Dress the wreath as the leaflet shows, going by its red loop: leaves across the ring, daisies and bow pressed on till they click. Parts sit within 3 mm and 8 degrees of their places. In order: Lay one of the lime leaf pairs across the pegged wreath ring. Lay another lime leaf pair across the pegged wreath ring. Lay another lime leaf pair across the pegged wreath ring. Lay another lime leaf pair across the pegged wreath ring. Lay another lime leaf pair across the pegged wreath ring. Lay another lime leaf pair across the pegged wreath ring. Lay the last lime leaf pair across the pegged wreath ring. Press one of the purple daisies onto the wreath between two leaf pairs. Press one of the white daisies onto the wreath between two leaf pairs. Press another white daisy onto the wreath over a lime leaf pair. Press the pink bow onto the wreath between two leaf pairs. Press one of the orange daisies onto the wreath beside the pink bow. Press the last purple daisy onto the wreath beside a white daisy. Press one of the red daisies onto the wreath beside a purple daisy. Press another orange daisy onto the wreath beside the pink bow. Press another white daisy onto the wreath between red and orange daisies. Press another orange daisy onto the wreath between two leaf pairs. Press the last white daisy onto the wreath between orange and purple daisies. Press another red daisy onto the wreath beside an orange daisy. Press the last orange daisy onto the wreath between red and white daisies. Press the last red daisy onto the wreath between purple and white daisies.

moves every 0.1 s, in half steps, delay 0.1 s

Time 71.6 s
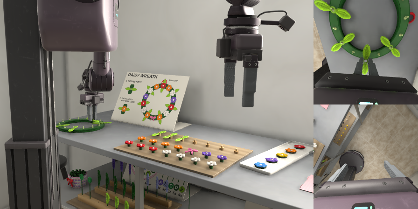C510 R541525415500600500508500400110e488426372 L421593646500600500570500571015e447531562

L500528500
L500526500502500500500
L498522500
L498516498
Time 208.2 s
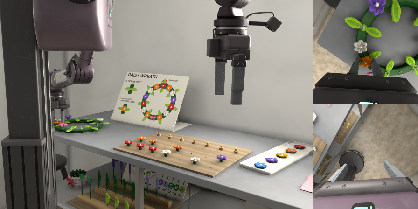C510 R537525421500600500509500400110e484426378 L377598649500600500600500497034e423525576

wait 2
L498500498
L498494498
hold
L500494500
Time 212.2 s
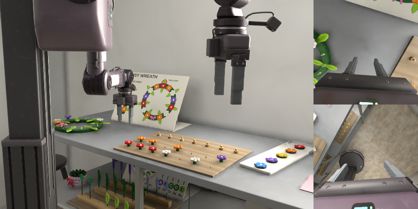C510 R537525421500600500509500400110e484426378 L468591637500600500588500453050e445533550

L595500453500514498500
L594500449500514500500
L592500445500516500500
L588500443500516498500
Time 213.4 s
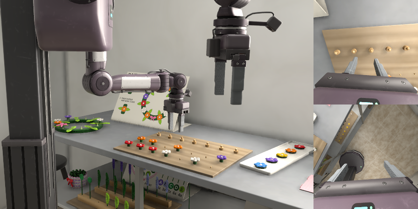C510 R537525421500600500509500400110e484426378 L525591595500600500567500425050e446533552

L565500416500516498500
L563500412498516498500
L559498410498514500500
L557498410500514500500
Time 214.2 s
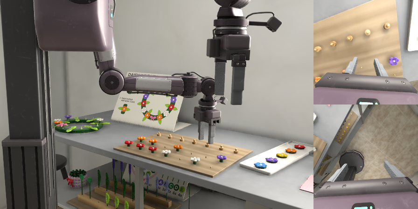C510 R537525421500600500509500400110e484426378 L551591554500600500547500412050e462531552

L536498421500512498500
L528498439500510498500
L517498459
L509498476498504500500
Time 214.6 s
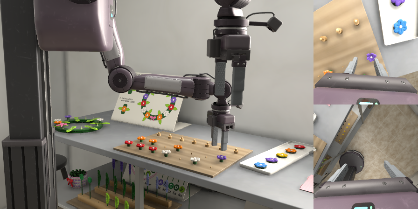C510 R537525420500600500509500400110e484426378 L559591539500600501540501408050e468529549

L502498490
L500498498
hold
hold
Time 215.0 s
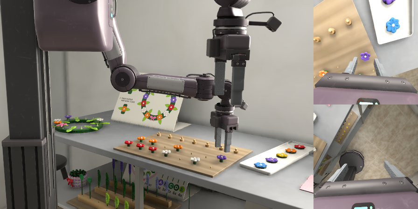C510 R537525421500600500509500400110e484426378 L560591536500600500538500408050e470528548

hold
hold
hold
L498498504
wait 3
L496510502
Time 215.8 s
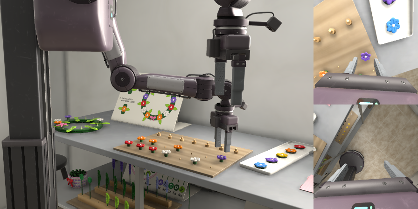C510 R537525421500600500509500400110e484426378 L560591536500600500538500408050e470528548

L496522504500502498500
L498532504
L498534504
L498528502500500500500
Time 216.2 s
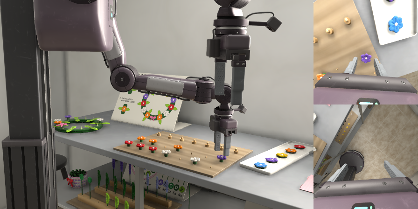C510 R537525421500600500509500400110e484426378 L560596536500600500537500407050e471528549

L498522502
L498514500
L498506500
hold
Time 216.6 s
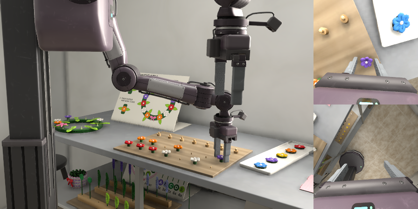C510 R537525421500600500509500400110e484426378 L560601536500600500537500407050e471528548

hold
L496500502500500500480
hold
L498498502
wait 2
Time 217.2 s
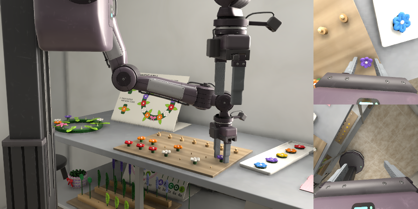C510 R537525421500600500509500400110e484426378 L560601536500600500537500407049e471528549

hold
hold
L498500502500500500493
L498500502500500500504
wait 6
L498486502
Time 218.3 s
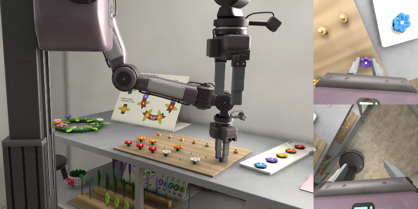C510 R537525421500600500509500400110e484426378 L560601536500600500537500407034e472528549

L498472502
L496462506
L496460512
L495466528500496500500
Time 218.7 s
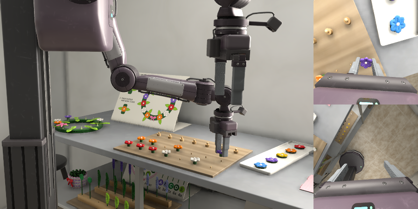C510 R537525421500600500509500400110e484426378 L560594537500600500537500407034e470528549

L490476550500490500500
L484488576500486500500
L477496597500484500500
L471498603500482500500
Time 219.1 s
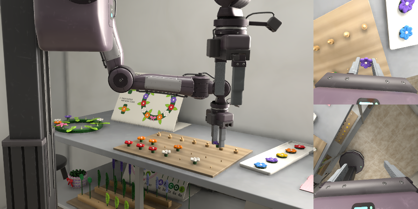C510 R537525421500600500509500400110e484426378 L557591553500600500546500411034e466530552

L467500603500482500500
L461498601500482500500
L455500597500482500500
L449500594502482500500
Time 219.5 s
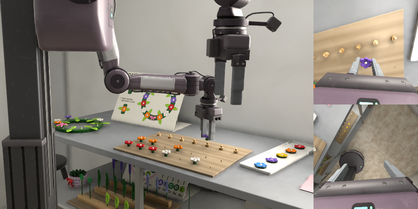C510 R537525421500600500509500400110e484426378 L549591575500600500558500419034e460531555

L443498592502482500500
L437498588500480500500
L431500584500482500500
L428500580500482500500
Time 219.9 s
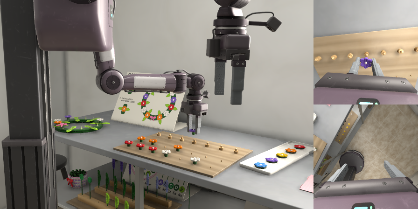C510 R537525421500600500509500400110e484426378 L536591594501600500569500428034e454532555

L424500576500482500500
L420500570500482502500
L414500565500482502500
L412498561502482500500
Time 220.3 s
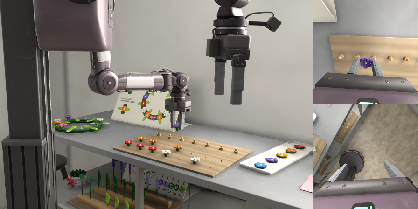C510 R537525421500600500509500400110e484426378 L521591609500600500577500436034e449533554

L410500559502482500500
L408500557500480500500
L406500553500480500500
L404500549500482502500
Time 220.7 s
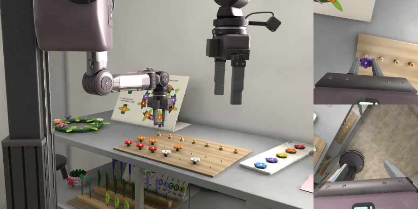C510 R537525421500600500509500400110e484426378 L499591623501600500587499450034e445533550

L405500547500482502500
L403498547500482500500
L403498545500482500500
L401500543502482500500
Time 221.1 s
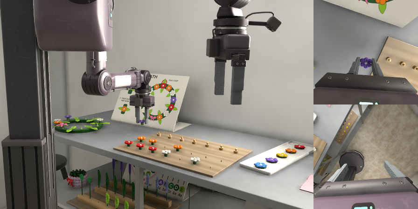C510 R537525421500600500509500400110e484426378 L478591633501600500593499462034e445533549

L401500543502482502500
L401500543500482502500
L401498543500482500500
L401500541500482500500
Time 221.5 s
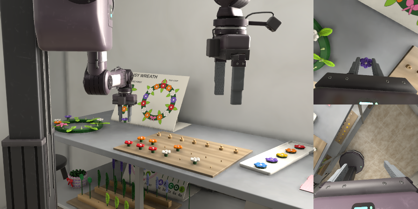C510 R537525421500600500509500400110e484426378 L459591642500600500596500474034e445533552

L403498541500482500500
L409498539500482502500
L419500536500484502500
L431500532502488500500
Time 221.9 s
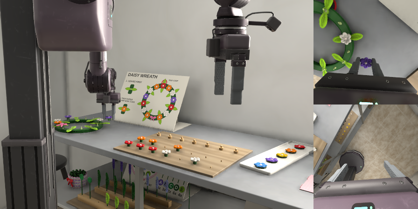C510 R537525421500600500509500400110e484426378 L437591652500600500599500488034e444532562

L443498526502490500500
L455498519500492500500
L466498515500494500500
L480500509500496500500
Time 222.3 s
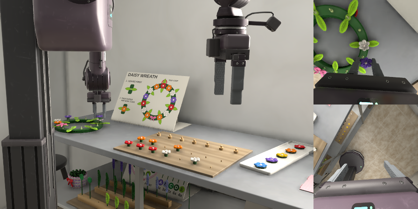C510 R537525421500600500509500400110e484426378 L427591657501600500600499495034e442531568

L488500506
hold
L496498500
L498498500
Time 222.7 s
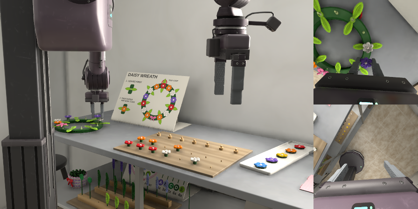C510 R537525421500600500509500400110e484426378 L425591658501600500600499496034e441531569

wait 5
L498500498
hold
hold
L500498498
hold
L498500498
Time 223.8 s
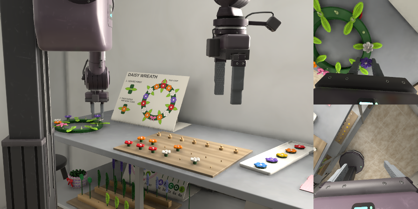C510 R537525421500600500509500400110e484426378 L425591657500600500600500495034e441531569

L498506494500504500500
L498512488500508500500
L498516488500508500500
L496518490500506500500
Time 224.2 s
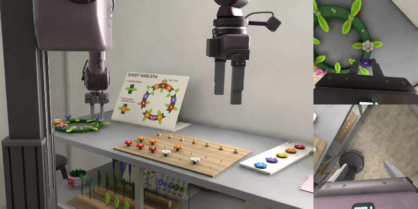C510 R537525421500600500509500400110e484426378 L425593656500600500600500491034e441531567

L498516496
L498512500
L498508500
L498506500
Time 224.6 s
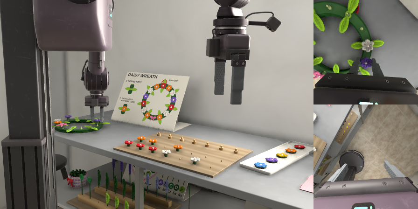C510 R537525421500600500509500400110e484426378 L425596655500600500599500490034e441531567

hold
hold
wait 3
L498504500e492498500
L498508500
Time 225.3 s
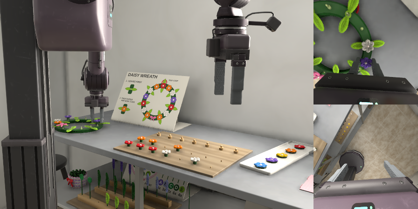C510 R537525421500600500509500400110e484426378 L425597655500600500600500490034e440531567

L500512498
L500510500
hold
hold
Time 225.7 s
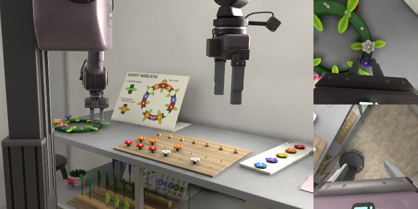C510 R537525421500600500509500400110e484426378 L425598655500600500600500490034e439531568

hold
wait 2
L500500498
L500494498
L500492500
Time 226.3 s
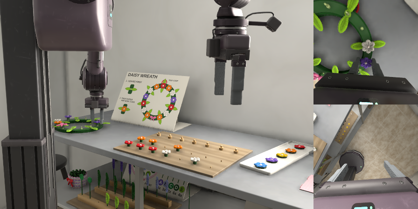C510 R537525421500600500509500400110e484426378 L425598655500600500599500490034e439531567

hold
hold
hold
hold
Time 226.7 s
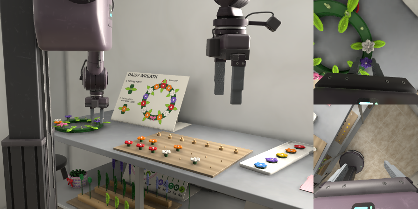C510 R537525421500600500509500400110e484426378 L425597655500600500600500490034e440531567

L498504500
L498506500
L498506498
L498504498500500498514
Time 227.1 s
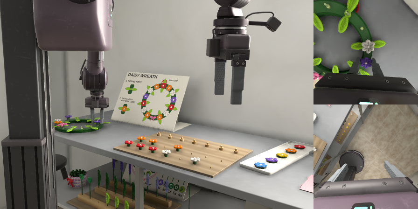C510 R537525421500600500509500400110e484426378 L425598655499600500600501490034e439531567

L498504500500500498510
hold
hold
hold
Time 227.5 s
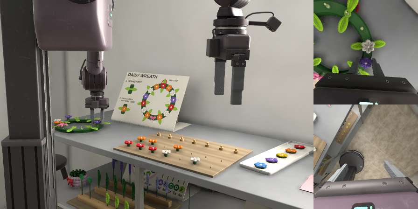C510 R537525421500600500509500400110e484426378 L425599655499600500599501490048e439531567

hold
L500496498
L500482498
L498468498
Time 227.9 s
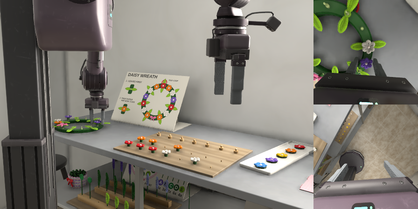C510 R537525421500600500509500400110e484426378 L425598655500600500600500490044e439531567

L502466500
L508472500500500498506
L526482499
L548490497
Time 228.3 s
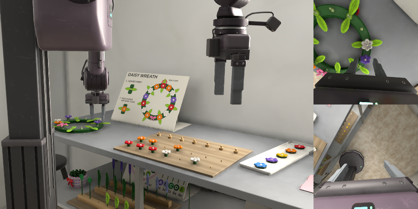C510 R537525421500600500509500400110e484426378 L427592655500600500600500490044e442531566

L576496496
L596500493
L606500489500502500500
L607498483
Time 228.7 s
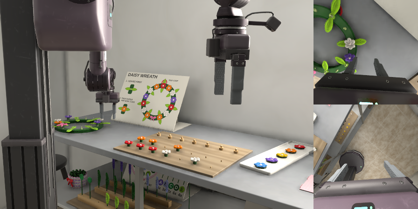C510 R537525421500600500509500400110e484426378 L442591654500600500600500490050e444532564

L603500477
L603500471
L599500463
L597498455
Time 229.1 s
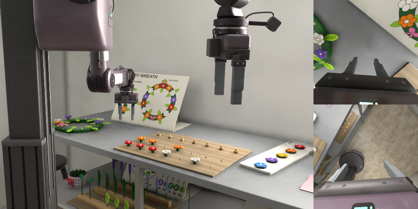C510 R537525421500600500509500400110e484426378 L468591648500600500599500489050e447532560

L592498447500502500500
L586500439
L576500426
L569498418
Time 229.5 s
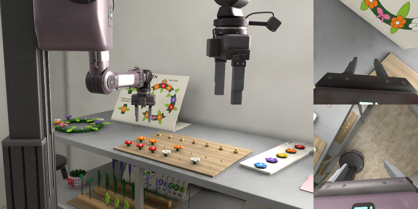C510 R537525421500600500509500400110e484426378 L488591636499600501599501488050e446533554

L557500410
L545500405
L533500399
L523500397500502498500
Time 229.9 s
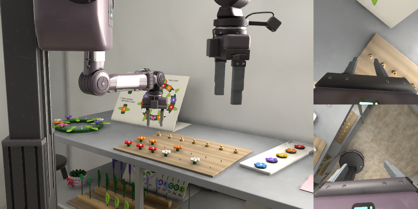C510 R537525421500600500509500400110e484426378 L500591615499600501599501488050e439532546

L513500394
L505500394
L497500394498500500500
L491500394498502500500
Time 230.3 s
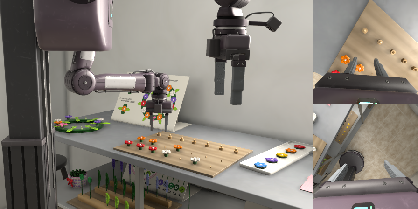C510 R537525421500600500509500400110e484426378 L503591591500600501599500488050e426529541

L485500393
L481500397
L481500413
L484502433
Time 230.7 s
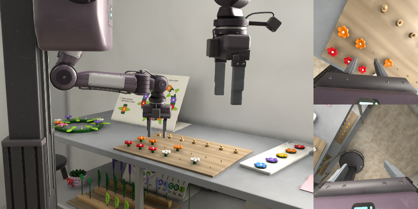C510 R537525421500600500509500400110e484426378 L500591568500600501599500487050e412525544

L487500458
L491500476
L496500488
hold
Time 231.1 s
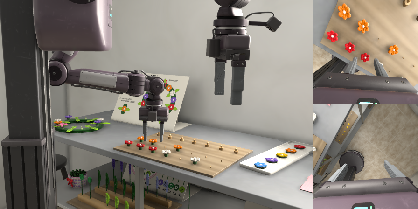C510 R537525421500600500509500400110e484426378 L497591559500600501599500487050e409524547

hold
hold
hold
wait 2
L498500506
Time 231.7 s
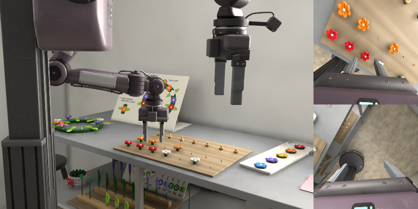C510 R537525421500600500509500400110e484426378 L497591559500600500599500487050e409524547

hold
hold
hold
L498512502500502500500
L496524502500504500500
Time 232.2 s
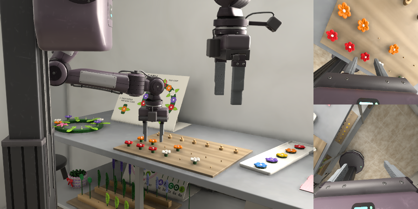C510 R537525421500600500509500400110e484426378 L497591560500600500599500487050e409524546

L496532502
L496534502498502500500
L498530502
L498522502
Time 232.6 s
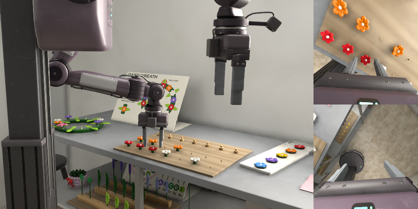C510 R537525421500600500509500400110e484426378 L497598560500600500599500485050e411524543

L498514502
hold
L500502502
L498500502500500500478
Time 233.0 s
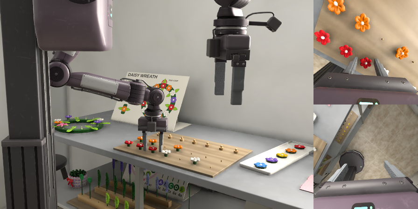C510 R537525421500600500509500400110e484426378 L497601560500600500599500485050e411524542

L498500500
hold
hold
hold
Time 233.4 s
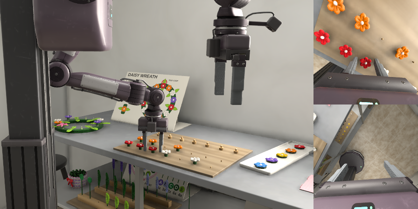C510 R537525421500600500509500400110e484426378 L497601560500600500599500485039e412524542

hold
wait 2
L498500502500500498495
hold
L498498502500500500500
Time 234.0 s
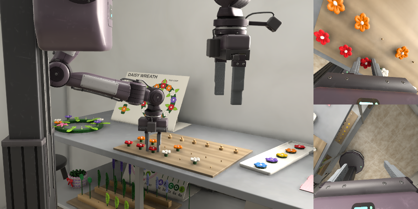C510 R537525421500600500509500400110e484426378 L497601560500600500599500485031e411524542

hold
hold
L498488502500500500504
L498474502
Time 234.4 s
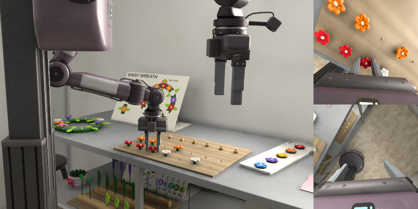C510 R537525421500600500509500400110e484426378 L497601560500600500599500485031e411524542

L500464504
L502460510500502500500
L507468528500506500500
L516478551500508500500
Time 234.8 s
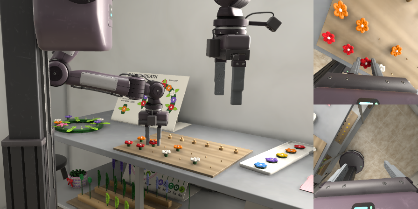C510 R537525421500600500509500400110e484426378 L497594561500600500599500484031e410524545

L526488575500514500500
L529496597500518500500
L527500607500518500500
L521500609500518500500
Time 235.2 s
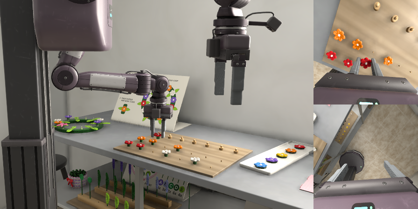C510 R537525421500600500509500400110e484426378 L504591579500600500596500472031e424529541

L513498612500520500500
L505498612502520500500
L495498612502520500500
L481498609502520500500
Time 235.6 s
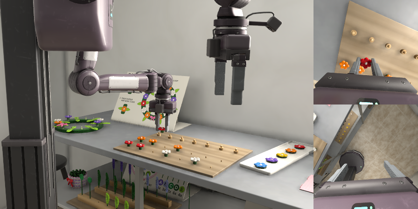C510 R537525421500600500509500400110e484426378 L507591603500600500591500458031e439532546

L465500603500520500500
L449500596500518500500
L431498586502518498500
L416498573502520498500
